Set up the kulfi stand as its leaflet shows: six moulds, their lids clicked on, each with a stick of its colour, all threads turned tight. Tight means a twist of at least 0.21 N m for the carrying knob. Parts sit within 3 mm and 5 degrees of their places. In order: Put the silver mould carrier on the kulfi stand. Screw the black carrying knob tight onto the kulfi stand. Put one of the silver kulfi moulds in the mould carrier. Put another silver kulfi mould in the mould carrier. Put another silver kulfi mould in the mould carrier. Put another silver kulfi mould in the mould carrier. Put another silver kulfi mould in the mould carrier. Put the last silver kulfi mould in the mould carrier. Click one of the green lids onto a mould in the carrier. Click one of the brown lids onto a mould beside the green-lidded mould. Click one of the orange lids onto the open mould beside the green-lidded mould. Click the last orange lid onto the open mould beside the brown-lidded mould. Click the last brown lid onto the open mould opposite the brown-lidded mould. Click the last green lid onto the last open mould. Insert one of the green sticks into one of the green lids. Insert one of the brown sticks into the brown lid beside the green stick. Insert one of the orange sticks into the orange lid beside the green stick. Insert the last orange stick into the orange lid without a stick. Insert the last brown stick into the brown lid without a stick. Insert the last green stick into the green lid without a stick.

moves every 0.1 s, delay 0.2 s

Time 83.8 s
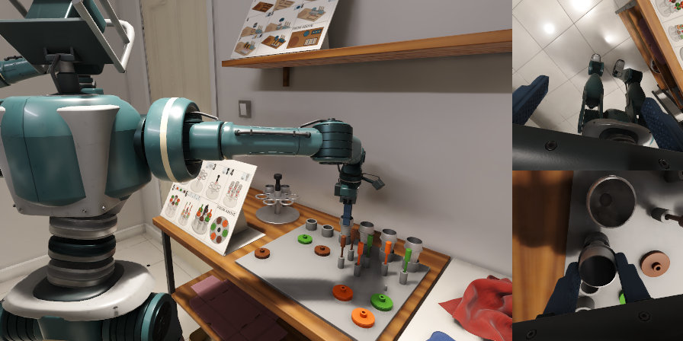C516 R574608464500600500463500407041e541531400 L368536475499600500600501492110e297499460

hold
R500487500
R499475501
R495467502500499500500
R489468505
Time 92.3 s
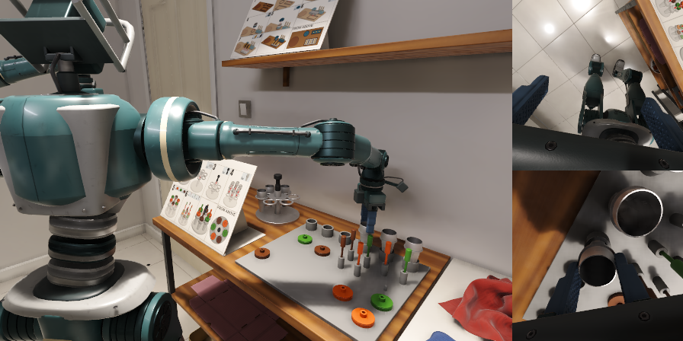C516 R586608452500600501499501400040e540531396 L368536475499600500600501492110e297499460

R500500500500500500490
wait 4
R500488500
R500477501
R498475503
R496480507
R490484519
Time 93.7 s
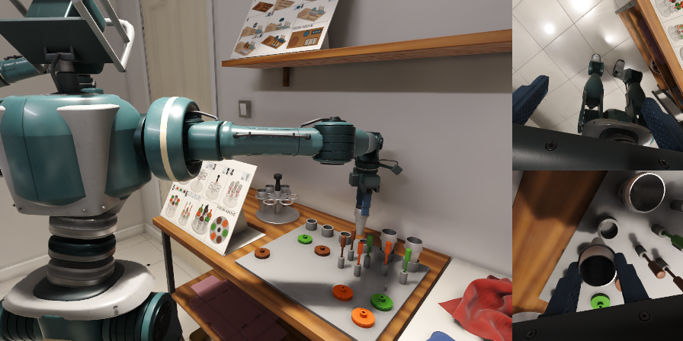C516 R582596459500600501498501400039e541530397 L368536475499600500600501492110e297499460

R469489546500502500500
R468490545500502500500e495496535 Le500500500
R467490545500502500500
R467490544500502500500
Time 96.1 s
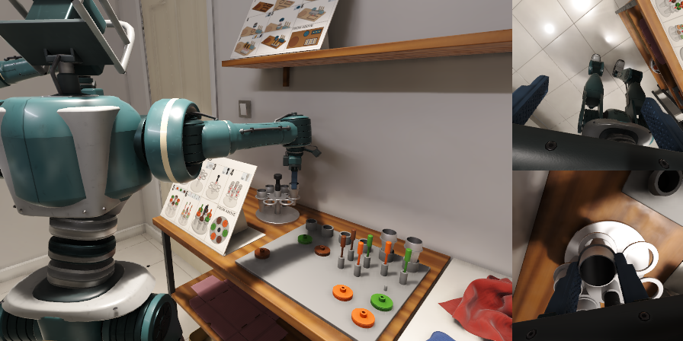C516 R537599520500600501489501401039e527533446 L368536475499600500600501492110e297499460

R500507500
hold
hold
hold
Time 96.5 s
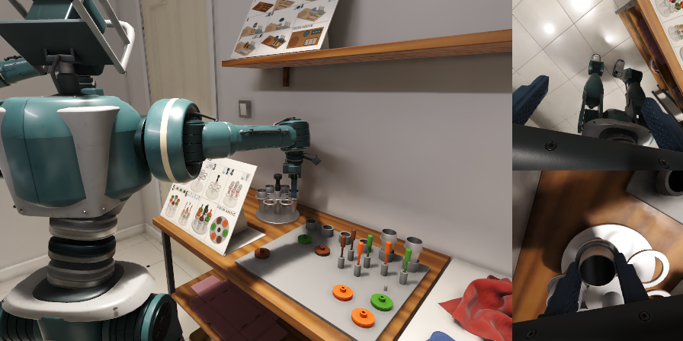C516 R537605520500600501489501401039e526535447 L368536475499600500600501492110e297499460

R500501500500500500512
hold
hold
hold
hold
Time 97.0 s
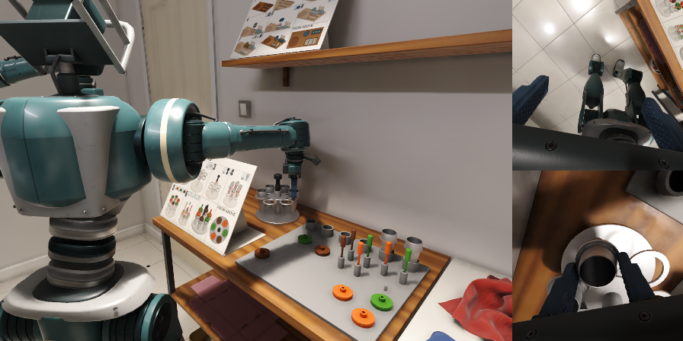C516 R537605520500600501489501401051e526536447 L368536475499600500600501492110e297499460

hold
R500490500
R502481498500500500503
R508478490
R516482480
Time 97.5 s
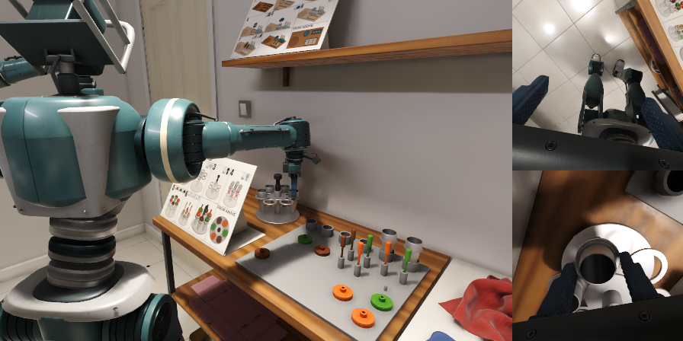C516 R537603520500600501489501401051e527535447 L368536475499600500600501492110e297499460

R525486471500499500500
R531490463499498500500
R533494459
R533496459500498500500
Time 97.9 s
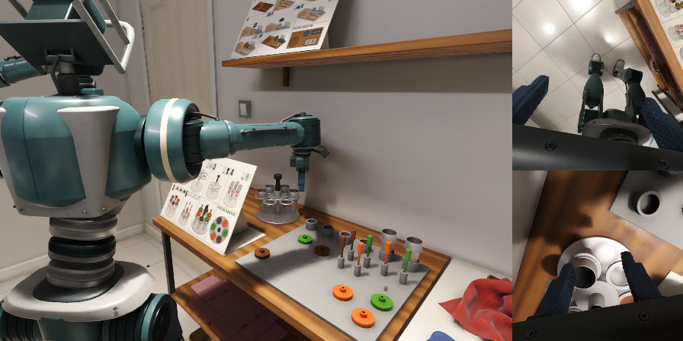C516 R545596510500600501490501401054e532532438 L368536475499600500600501492110e297499460

R533498459
R534498458499499500500
R534499458499499500500
R534500458500498500500
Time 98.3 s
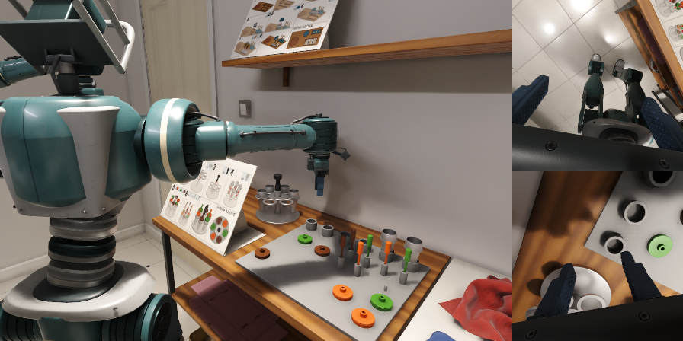C516 R558594492500600501492501400054e538531422 L368536475499600500600501492110e297499460

R533501458500498500500
R533500459
R534500459499499500500
R534500459499498500500
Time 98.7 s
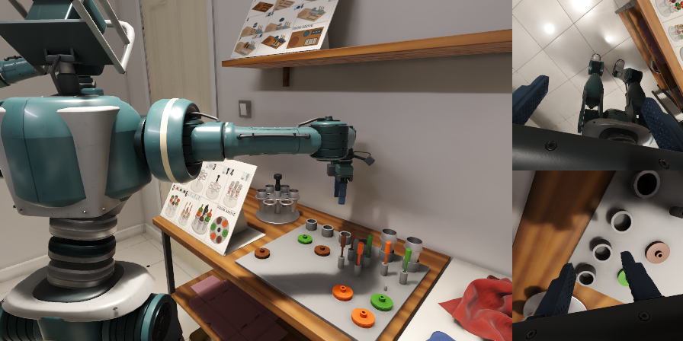C516 R571594474500600501495501400054e541531407 L368536475499600500600501492110e297499460

R534501458
R534501459500499500500
R533502460500499500500
R531503462500498500500
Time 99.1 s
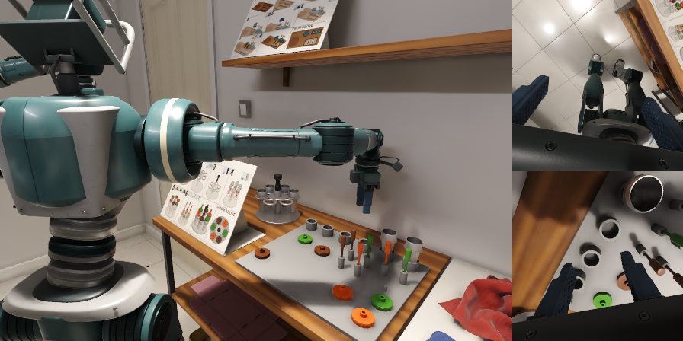C516 R585595456500600500497500400054e541531397 L368536475499600500600501492110e297499460

R524505470
R516505480
R508503490
R503501497
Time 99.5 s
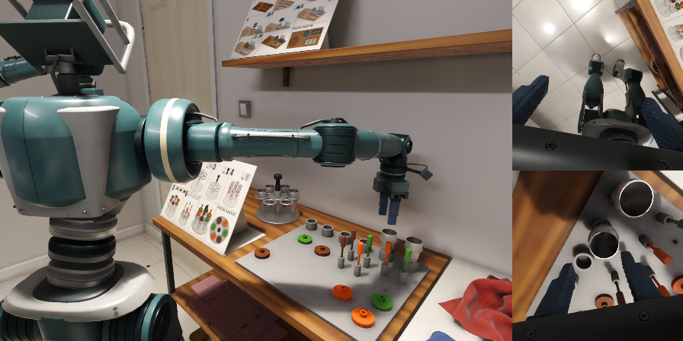C516 R596596441500600500499500400054e540531393 L368536475499600500600501492110e297499460

hold
hold
R499509500
R499518500
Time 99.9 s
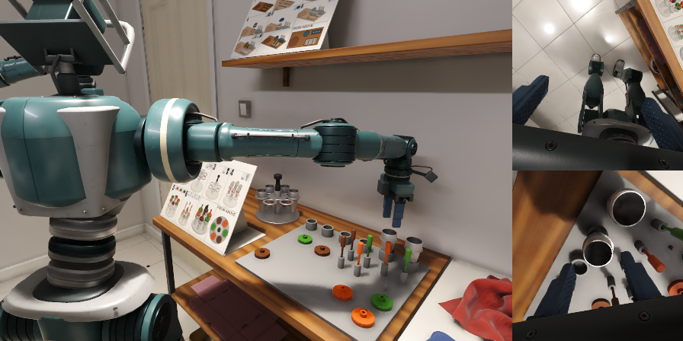C516 R598597440500600500499500400054e540531393 L368536475499600500600501492110e297499460

R500521499
R501519500501500500500
R500516500
R500513500
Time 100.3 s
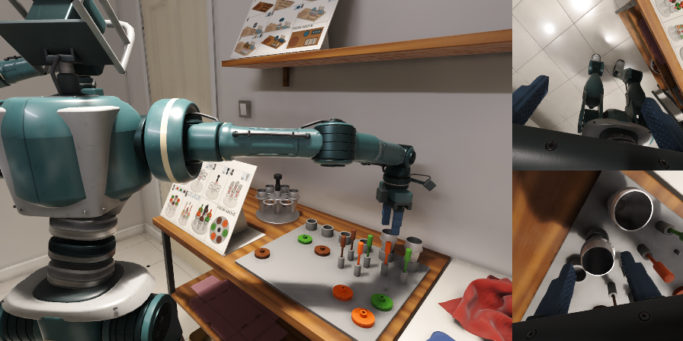C516 R598604439500600500499500400054e540531394 L368536475499600500600501492110e297499460

R500508499
hold
hold
hold
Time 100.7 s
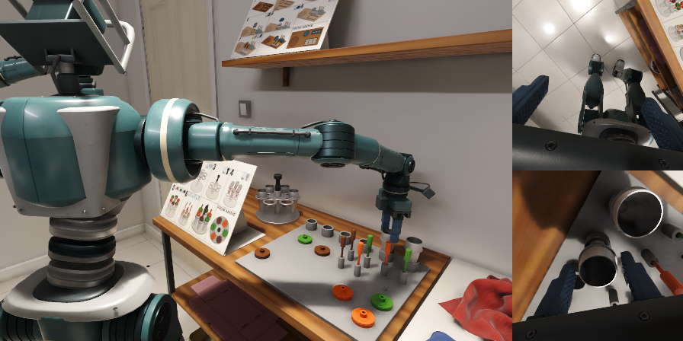C516 R598608439500600501499501400054e540531395 L368536475499600500600501492110e297499460

R500500500500500500460
R500500500500500500460
R500500500500500500460
R500500500500500500460
R500500500500500500490
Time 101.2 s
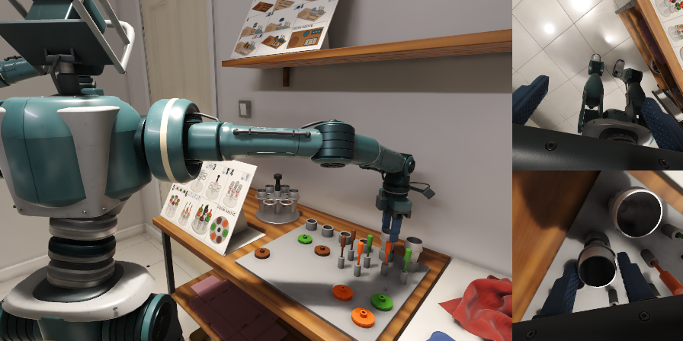C516 R598608439500600501499501400042e540531395 L368536475499600500600501492110e297499460

R500500500500500500490
R500500500500500500490
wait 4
R500488501
R499477501
R497475502
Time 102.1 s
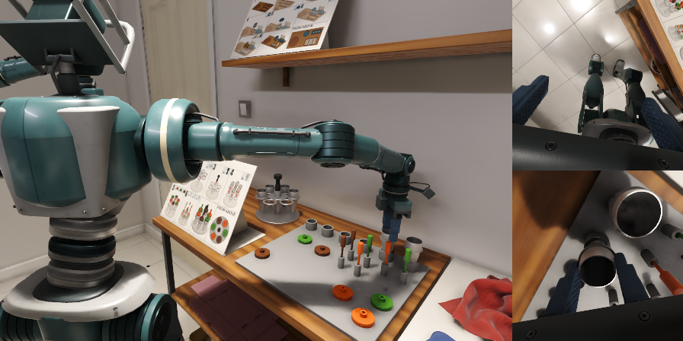C516 R598608439500600501499501400039e540531395 L368536475499600500600501492110e297499460

R493480504500499500500
R481485511500498501500
R469487518500498501500
R459488524499497500500e499501490 Le500500501
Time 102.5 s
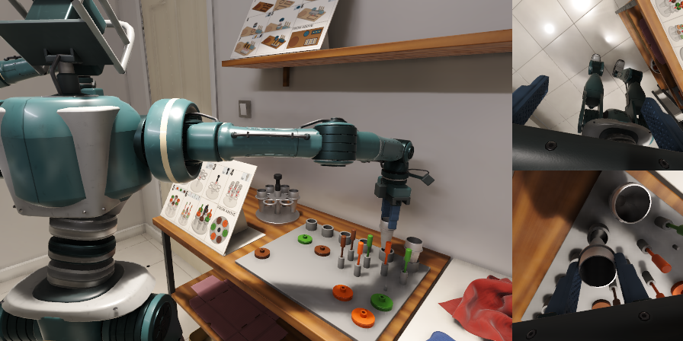C516 R595598441500600501500501400039e540530392 L368536475499600500600501492110e297499460

R455490527499496500500
R453491529500496500500
R453492529500496501500
R454492531500496501500
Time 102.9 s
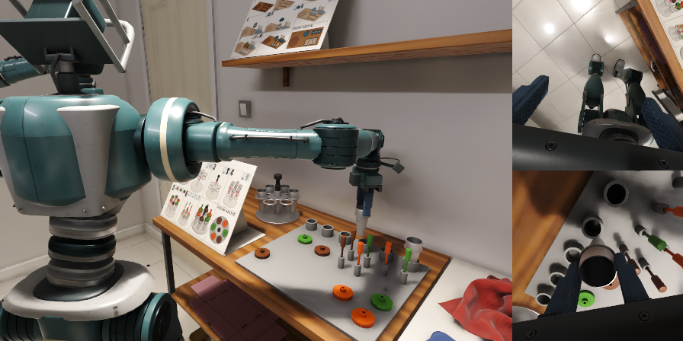C516 R578593452501600500504500400039e539530388 L368536475499600500600501492110e297499460

R454493531500496501500
R454493532500496500500
R455493532500496500500
R456493534500496501500
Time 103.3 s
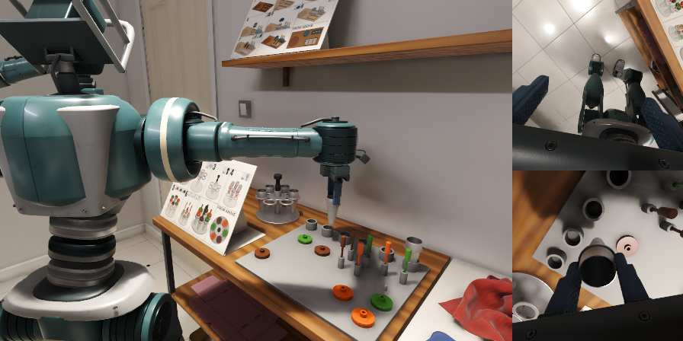C516 R559590465500600500510500401039e540530392 L368536475499600500600501492110e297499460

R456493534500496501500
R456493535500496500500e498499535
R457493535500497500500e496496538 Le499498499
R458493536500496500500
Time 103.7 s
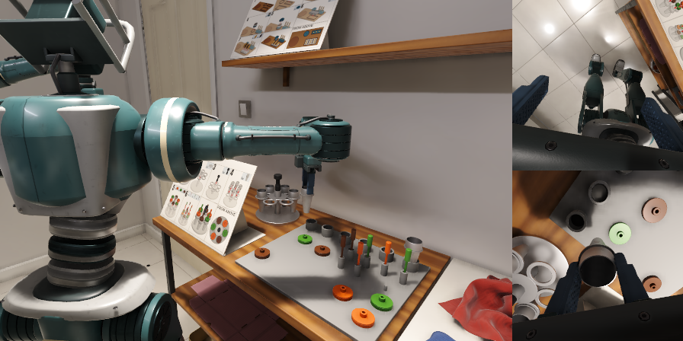C516 R541587480500600500516500401039e541530403 L368536475499600500600501492110e297499460

R459494537500496500500
R460496536500496500500
R462497535500497500500
R470499528501497500500
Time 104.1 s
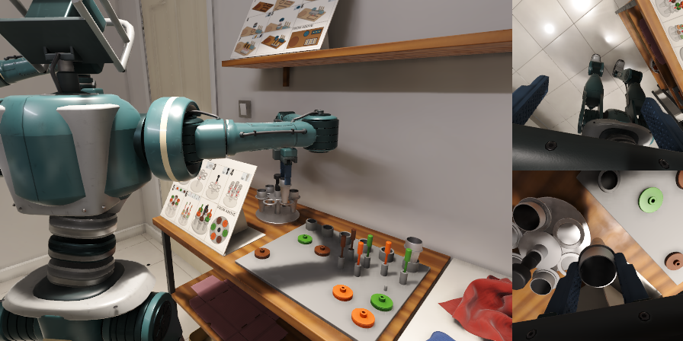C516 R524584496500600500521500402039e539529421 L368536475499600500600501492110e297499460

R480502519
R491502509
hold
R500500500
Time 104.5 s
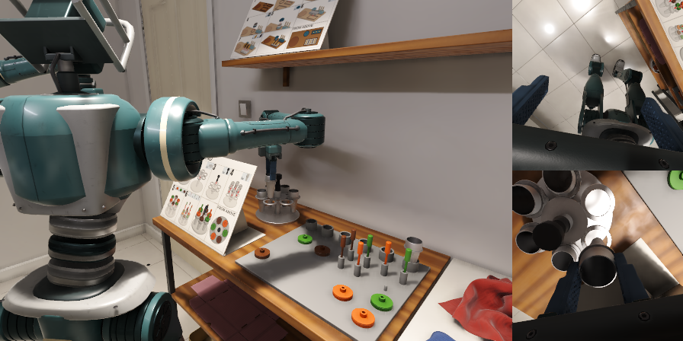C516 R513584507500600500524500403039e534529434 L368536475499600500600501492110e297499460

hold
R500502500
R500510500
R500521499
R500530499
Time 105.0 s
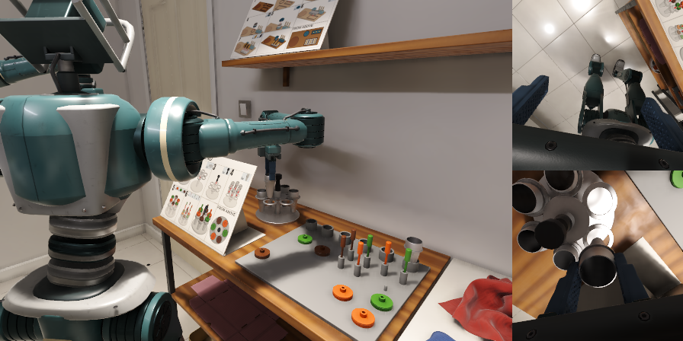C516 R513585507500600500524500403039e533529435 L368536475499600500600501492110e297499460

R500533499e499507502
R501531500e499506501
R500527500e499506501
R500521500
